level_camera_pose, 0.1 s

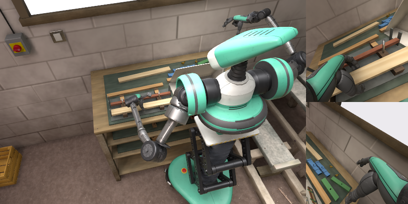R 478 790 1272, -30 95 8, -58 -25 78, 96, tips 15 -12 123, 24 105 124, 6 106 125, -10 40 66, -21 39 60. L -111 1082 897, 27 96 6, 24 0 -97, 51, tips 15 -14 124, 24 -80 125, 6 -79 125, -10 -40 66, -22 -39 60. Base. Camera 1141, -3 76 65, 100 4 0
R619697568470595508442475578096t500500500i500500500m500500500r500500500l500500500 L472770474527596506524500403051t500500500i500500500m500500500r500500500l500500500 B500500500

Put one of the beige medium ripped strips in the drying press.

R619698568i499500500 L472770474527596506524500403052m500499500r500500499
